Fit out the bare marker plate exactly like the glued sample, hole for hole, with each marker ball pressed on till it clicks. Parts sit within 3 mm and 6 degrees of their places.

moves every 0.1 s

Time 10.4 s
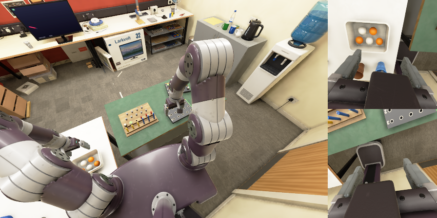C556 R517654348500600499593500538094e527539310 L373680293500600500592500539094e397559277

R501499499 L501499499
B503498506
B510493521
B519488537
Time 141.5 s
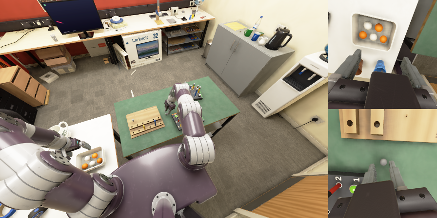C556 R508725392477596483443501582032e526617358 L373682293500600500592500539094e399562276

R499500499498501505500
hold
hold
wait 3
R500499498
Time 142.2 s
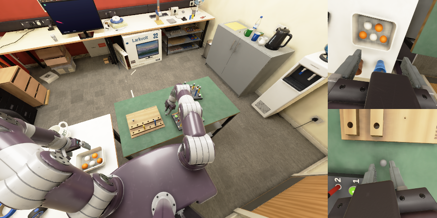C556 R508726392473595482444500583032e528619358 L373682293500600500592500539094e399562276

hold
R500499499
hold
hold
R499510500
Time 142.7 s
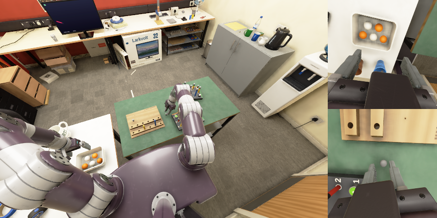C556 R508726392473595482444500583032e528618358 L373682293500600500592500539094e399562276

R499519500
R499518499
R500512499
R501506499
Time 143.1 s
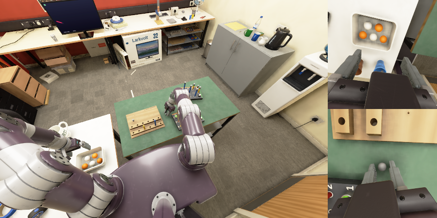C556 R507733392473594481444500583032e527627356 L373682293500600500592500539094e399562276

hold
R500500499
hold
hold
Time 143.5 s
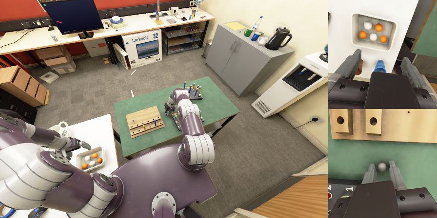C556 R507734392473595482444500583032e527628356 L373682293500600500592500539094e399562276

R501499499500500500468
hold
hold
hold
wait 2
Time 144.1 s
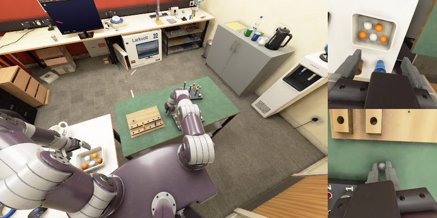C556 R507734392473595482444500583017e528628356 L373682293500600500592500539094e399562276

R500492499
R500485499
R498479498500504500500
R496474495500509500500
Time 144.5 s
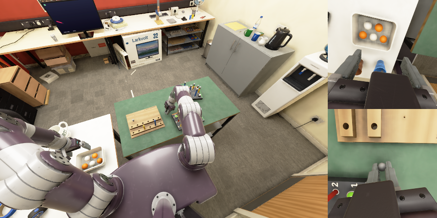C556 R507727391472595483448500585017e527621357 L373682293500600500592500539094e399562276

R491469489499513500500
R486467483499515500500
R483469477499516500500
R480472474499516500500
